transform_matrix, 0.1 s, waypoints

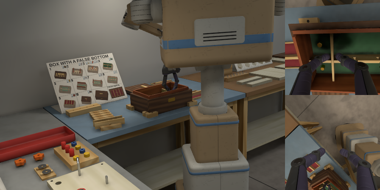R 292 -237 1073, 0 0 -100, -99 16 0, 34, tips 0 -25 146, 0 25 147. L 375 138 907, 4 -4 -100, -52 85 -6, 13, tips 0 15 146, 0 -14 146. Base. Camera -1376 326 1381, 96 -2 -27, -4 -100 -7
right matrix: -0.162 -0.987 0.002 0.292 -0.987 0.162 -0.003 -0.237 0.003 -0.002 -1.000 1.073; gripper: 0.034; thumb: 0.000 -0.025 0.146; index: 0.000 0.025 0.147
left matrix: -0.851 -0.523 0.043 0.375 -0.525 0.850 -0.043 0.138 -0.014 -0.059 -0.998 0.907; gripper: 0.013; thumb: 0.000 0.015 0.146; index: 0.000 -0.014 0.146
base: 0.000 0.000 0.000

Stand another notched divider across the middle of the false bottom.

right matrix: -0.162 -0.987 0.002 0.291 -0.987 0.162 -0.004 -0.237 0.004 -0.002 -1.000 1.073; thumb: 0.000 -0.027 0.147; index: 0.000 0.026 0.147
left matrix: -0.786 -0.617 0.034 0.372 -0.618 0.786 -0.035 0.172 -0.005 -0.049 -0.999 0.932; gripper: 0.014
